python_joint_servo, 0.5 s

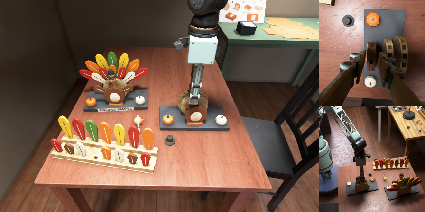R joints 52 32 104 -1 45 -47, 476 -581 168, -2 1 -100, -8 -100 -1, 31. Torso joints 6. Base. Camera 608 4 616, 0 -76 -65, -100 -1 2
arm.servo_j([0.911, 0.552, 1.822, -0.014, 0.784, -0.822])
arm.gripper.move(0.031)
torso.move(0.006)
base.move(0.000, 0.000, 0.000)

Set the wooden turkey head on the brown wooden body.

arm.servo_j([0.792, 0.730, 1.501, -0.038, 1.098, -0.080])
arm.gripper.move(0.050)
